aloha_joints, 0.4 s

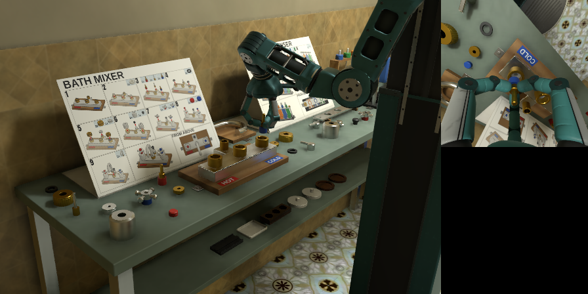R joints 75 11 100 -43 -108 -101, 103 -361 104, -1 0 -100, 98 20 -1, 11, tips 0 -15 136, 12 7 136, -11 7 136. Torso joints 785. Base. Camera 1042 366 526, -67 -64 -38, -69 72 1
[1.306, 0.200, 1.740, -0.749, -1.892, -1.771, 0.08, 0.000, -0.015, 0.136, 0.012, 0.007, 0.136, -0.011, 0.007, 0.136, 0.785, 0.000, 0.000, 0.000]

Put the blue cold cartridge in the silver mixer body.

[1.301, 0.200, 1.731, -0.741, -1.889, -1.758, 0.00, 0.000, -0.011, 0.134, 0.006, 0.003, 0.132, -0.005, 0.003, 0.132, 0.785, 0.000, 0.000, 0.000]
